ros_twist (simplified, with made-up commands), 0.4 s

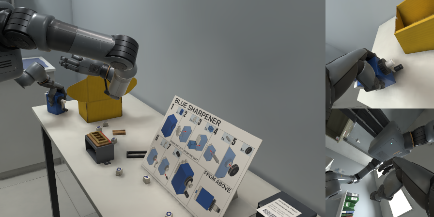R 392 -75 340, 10 98 16, -95 4 32, 70, tips 16 3 123, 27 90 125, 6 90 125, -13 40 67. L 527 189 62, 2 3 -100, -100 -9 -2, 52, tips 8 -13 123, 27 -80 125, 6 -83 125, -16 -86 121. Base. Camera -532 -1047 661, 81 46 -37, 50 -86 3

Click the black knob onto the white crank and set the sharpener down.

right_twist: {linear: {x: 0.000, y: 0.000, z: 0.000}, angular: {x: 0.00, y: 0.00, z: 0.00}}
right_gripper: {position: 0.070}
right_thumb: {thumb_x: 0.000, thumb_y: 0.000, thumb_z: 0.000}
right_index: {index_x: 0.000, index_y: 0.000, index_z: 0.000}
right_middle: {middle_x: 0.000, middle_y: 0.000, middle_z: 0.000}
right_ring: {ring_x: 0.000, ring_y: 0.000, ring_z: 0.000}
left_twist: {linear: {x: -0.001, y: -0.001, z: 0.000}, angular: {x: -0.02, y: 0.02, z: 0.02}}
left_gripper: {position: 0.058}
left_thumb: {thumb_x: -0.002, thumb_y: 0.031, thumb_z: 0.001}
left_index: {index_x: 0.003, index_y: -0.024, index_z: 0.001}
left_middle: {middle_x: 0.000, middle_y: -0.020, middle_z: 0.001}
left_ring: {ring_x: -0.001, ring_y: -0.015, ring_z: 0.000}
cmd_vel: {linear: {x: 0.000, y: 0.000}, angular: {z: 0.000}}
